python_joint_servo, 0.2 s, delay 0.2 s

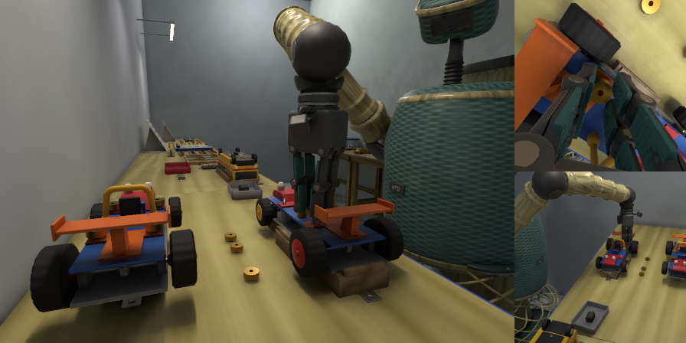R joints 133 -2 66 96 -46 -67 50, 574 266 115, 1 0 -100, 49 -87 1, 20. Torso joints 402. Camera 758 681 246, -21 -96 -18, -98 21 0
arm.servo_j([2.320, -0.033, 1.147, 1.682, -0.809, -1.165, 0.872])
arm.gripper.move(0.020)
torso.move(0.402)

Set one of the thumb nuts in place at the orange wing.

arm.servo_j([2.315, -0.039, 1.138, 1.688, -0.814, -1.149, 0.876])
arm.gripper.move(0.011)
